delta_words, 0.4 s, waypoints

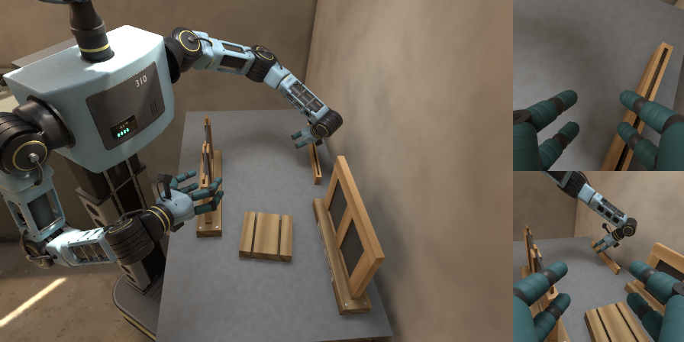R -107 554 497, 51 21 83, 86 -20 -47, 59, tips 19 -38 131, 19 38 131, -19 38 131, -19 -38 131. L 205 786 951, -22 79 57, 89 -8 45, 40, tips 19 28 131, 19 -28 131, -19 -28 131, -19 28 131. Base. Camera 880, 2 71 70, 100 -3 0

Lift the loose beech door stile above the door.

R right 0 open 1t500500500i500500500m500500500r500500500 L right 55 down 7 away 49 tipaway 7 cw 27 tipleft 7 open 1t500499500m500500500r500500500 B500500500
